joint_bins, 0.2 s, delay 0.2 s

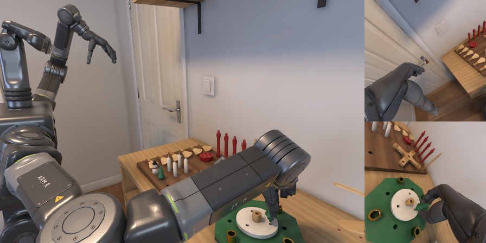R joints 75 77 -58 75 107 -67 -50, 512 -516 88, 14 -6 -99, 76 65 7, 10, tips 16 34 124, 23 62 125, 7 57 126, -10 43 57, -22 42 51. L joints 151 57 -79 95 104 -116 42, 329 303 453, 0 0 -100, -100 0 0, 96, tips 15 12 123, 21 -106 124, 4 -106 125, -13 -107 122, -28 -104 102. Torso joints 248. Base. Camera 113 -785 437, 49 83 -27, 86 -52 -4

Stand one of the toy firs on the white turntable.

126 129 128 129 129 130 127 0 128 128 128 128 128 128 128 128 128 128 128 128 128 128 128 128 128 128 128 128 128 128 255 128 128 128 128 128 128 128 128 128 128 128 128 128 128 128 128 128 128 128
